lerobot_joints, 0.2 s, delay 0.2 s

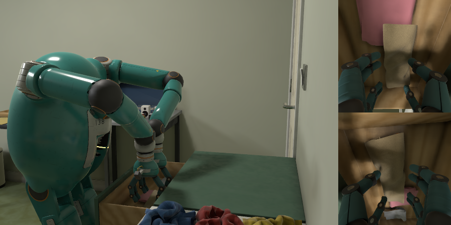R joints 86 43 -106 111 72 -54 -88, 346 -92 766, 0 6 -100, -100 1 0, 62, tips 0 -40 145, 12 40 147, -12 39 147. L joints 87 29 -103 103 -107 57 98, 344 3 763, 2 -7 -100, 100 0 2, 59, tips 0 39 145, 12 -38 146, -12 -38 146. Torso joints 487. Base. Camera 770 -1284 1299, -27 95 -17, 96 27 -1
{"right_j1.pos": 85.7, "right_j2.pos": 42.7, "right_j3.pos": -105.7, "right_j4.pos": 111.3, "right_j5.pos": 72.1, "right_j6.pos": -54.5, "right_j7.pos": -87.6, "right_grip.pos": 49, "right_thumb_x.pos": 0.0, "right_thumb_y.pos": -39.6, "right_thumb_z.pos": 145.5, "right_index_x.pos": 11.5, "right_index_y.pos": 40.0, "right_index_z.pos": 146.6, "right_middle_x.pos": -11.5, "right_middle_y.pos": 38.9, "right_middle_z.pos": 146.6, "left_j1.pos": 86.6, "left_j2.pos": 28.7, "left_j3.pos": -102.5, "left_j4.pos": 103.0, "left_j5.pos": -107.0, "left_j6.pos": 57.3, "left_j7.pos": 97.8, "left_grip.pos": 47, "left_thumb_x.pos": 0.0, "left_thumb_y.pos": 38.5, "left_thumb_z.pos": 145.3, "left_index_x.pos": 11.5, "left_index_y.pos": -38.1, "left_index_z.pos": 146.4, "left_middle_x.pos": -11.5, "left_middle_y.pos": -37.9, "left_middle_z.pos": 146.1, "t1.pos": 487.0, "forward.pos": 0.0, "left.pos": 0.0, "turn_left.pos": 0.0}

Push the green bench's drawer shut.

{"right_j1.pos": 88.4, "right_j2.pos": 45.2, "right_j3.pos": -104.1, "right_j4.pos": 116.2, "right_j5.pos": 75.1, "right_j6.pos": -56.5, "right_j7.pos": -86.7, "right_grip.pos": 47, "right_thumb_x.pos": 0.0, "right_thumb_y.pos": -38.8, "right_thumb_z.pos": 145.5, "right_index_x.pos": 11.5, "right_index_y.pos": 37.7, "right_index_z.pos": 146.5, "right_middle_x.pos": -11.5, "right_middle_y.pos": 38.5, "right_middle_z.pos": 146.6, "left_j1.pos": 89.1, "left_j2.pos": 30.8, "left_j3.pos": -100.5, "left_j4.pos": 107.7, "left_j5.pos": -104.2, "left_j6.pos": 59.7, "left_j7.pos": 99.0, "left_grip.pos": 48, "left_thumb_x.pos": 0.0, "left_thumb_y.pos": 38.7, "left_thumb_z.pos": 145.8, "left_index_x.pos": 11.5, "left_index_y.pos": -37.4, "left_index_z.pos": 146.9, "left_middle_x.pos": -11.5, "left_middle_y.pos": -37.7, "left_middle_z.pos": 146.6, "t1.pos": 487.0, "forward.pos": 0.0, "left.pos": 0.0, "turn_left.pos": 0.0}
